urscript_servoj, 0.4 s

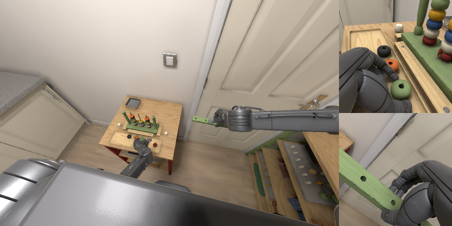R joints 103 46 -128 129 37 -64 103, 459 -154 1097, 0 0 -100, 100 -2 0, 23, tips 13 21 104, 20 57 105, 6 57 105, -8 36 47, -18 35 43. L joints -14 10 -19 83 -56 -59 155, 395 273 816, 68 1 -73, 1 -100 0, 22, tips 13 -16 104, 13 -63 105, 5 -37 57, -9 -35 49, -19 -34 45. Torso joints 920. Base. Head 12 54. Camera 124 15 1581, 57 12 -81, 21 -98 0
servoj([1.7962, 0.7993, -2.2306, 2.2466, 0.6463, -1.1250, 1.7974]) # right
rq_move(182) # right
set_thumb([0.013, 0.021, 0.104]) # right
set_index([0.020, 0.057, 0.105]) # right
set_middle([0.006, 0.057, 0.105]) # right
set_ring([-0.008, 0.036, 0.047]) # right
set_little([-0.018, 0.035, 0.043]) # right
servoj([-0.2474, 0.1783, -0.3306, 1.4546, -0.9802, -1.0245, 2.7053]) # left
rq_move(187) # left
set_thumb([0.013, -0.016, 0.104]) # left
set_index([0.013, -0.063, 0.105]) # left
set_middle([0.005, -0.037, 0.057]) # left
set_ring([-0.009, -0.035, 0.049]) # left
set_little([-0.019, -0.034, 0.045]) # left
set_torso([0.920])
set_base([0.000, 0.000, 0.0000])
set_head([0.2098, 0.9437])

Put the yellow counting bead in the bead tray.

rq_move(228) # right
set_thumb([0.014, 0.037, 0.100]) # right
set_index([0.019, 0.049, 0.103]) # right
set_middle([0.005, 0.051, 0.103]) # right
servoj([-0.2770, 0.1958, -0.3035, 1.6124, -0.9085, -1.0799, 2.5744]) # left
rq_move(185) # left
set_middle([0.005, -0.037, 0.062]) # left
set_ring([-0.009, -0.035, 0.054]) # left
set_little([-0.019, -0.034, 0.048]) # left
set_base([0.000, 0.000, 0.0001])
